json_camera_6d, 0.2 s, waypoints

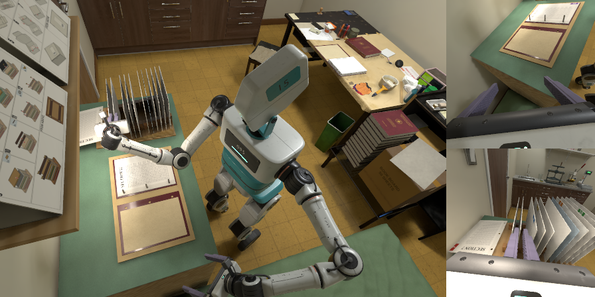R -516 -153 1162, -33 -47 82, 95 -19 27, 12. L -96 467 927, -72 14 68, 52 -54 66, 128. Base. Camera 1151, 12 -58 -80
{"right": {"position": [-0.516, -0.153, 1.162], "rotation": [-0.030, -0.861, -0.507, 0.945, -0.189, 0.266], "gripper": 0.012}, "left": {"position": [-0.096, 0.467, 0.927], "rotation": [-0.460, -0.829, -0.318, 0.518, -0.541, 0.662], "gripper": 0.128}, "base": [0.000, 0.000, 0.000]}

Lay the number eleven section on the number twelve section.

{"right": {"position": [-0.519, -0.158, 1.168], "rotation": [-0.024, -0.864, -0.503, 0.944, -0.185, 0.272], "gripper": 0.012}, "left": {"position": [-0.096, 0.467, 0.927], "rotation": [-0.462, -0.828, -0.319, 0.518, -0.544, 0.660], "gripper": 0.128}, "base": [0.000, 0.000, 0.000]}
